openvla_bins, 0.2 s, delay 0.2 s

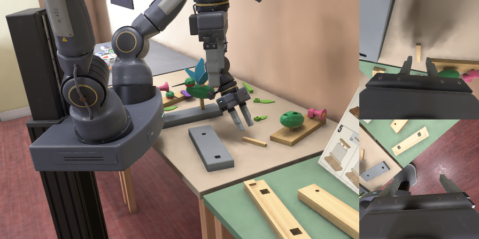R 75 -98 809, 10 92 39, -17 40 -90, 110. L 224 19 1372, 42 91 -2, 74 -33 58, 37. Base. Camera 633, -10 -92 -39

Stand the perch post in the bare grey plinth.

128 128 128 128 128 128 255 126 127 129 128 128 128 85 128 128 128
